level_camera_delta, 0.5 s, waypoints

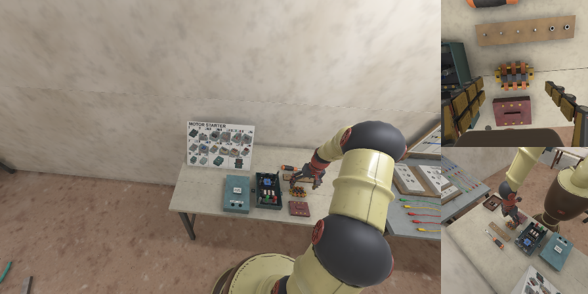R 463 889 494, -2 100 -1, 99 1 -15, 111. Base. Camera 972, 0 75 67, 100 0 0

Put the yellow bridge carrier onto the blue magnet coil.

R499571502501495498501 B500500500
